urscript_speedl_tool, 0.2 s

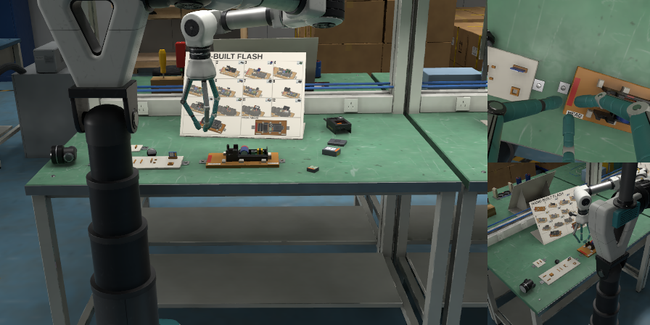R -127 485 1589, 1 100 2, 97 0 -24, 18, tips 0 -15 200, 13 7 199, -13 8 200. Base. Camera 1398, -1 35 94, 100 2 0

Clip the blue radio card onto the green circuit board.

speedl(in_tool([-0.045, -0.136, 0.011, -0.04, -0.05, 1.74]), a=5)
rq_move(229)
set_thumb([0.000, 0.000, 0.000])
set_index([0.000, 0.000, 0.000])
set_middle([0.000, 0.000, 0.000])
set_base([0.000, 0.000, 0.00])
